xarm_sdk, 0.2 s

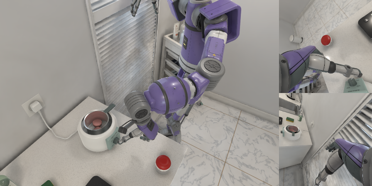R 294 10 1327, 0 0 -100, 100 0 0, 96, tips 15 -12 123, 21 106 124, 4 106 125, -13 107 122. L 433 502 1034, 29 -47 -84, 76 -42 50, 67, tips 87 15 97, 21 -64 126, 4 -72 125, -12 -58 121. Camera 522 907 1675, -15 -70 -70, -98 22 0
right.set_servo_cartesian([294.1, 10.1, 1327.5, -179.8, 0.1, 90.0])
right.set_gripper_position(850)
right.move_thumb(15.0, -12.0, 123.1)
right.move_index(21.1, 105.7, 124.2)
right.move_middle(4.0, 106.3, 125.3)
right.move_ring(-12.5, 106.7, 121.6)
left.set_servo_cartesian([432.9, 501.9, 1034.5, 149.3, 13.5, 53.0])
left.set_gripper_position(596)
left.move_thumb(86.7, 14.5, 97.4)
left.move_index(21.1, -63.9, 125.8)
left.move_middle(4.0, -71.6, 125.4)
left.move_ring(-12.3, -57.7, 121.3)

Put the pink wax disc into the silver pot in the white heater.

right.set_servo_cartesian([294.4, 9.8, 1327.6, -179.7, 0.0, 90.0])
left.set_servo_cartesian([462.8, 481.6, 1034.5, 155.7, 11.0, 49.8])
left.set_gripper_position(598)
left.move_thumb(87.2, 14.8, 98.0)
left.move_index(21.1, -63.7, 125.8)
left.move_middle(4.0, -71.5, 125.4)
left.move_ring(-12.2, -57.7, 121.3)
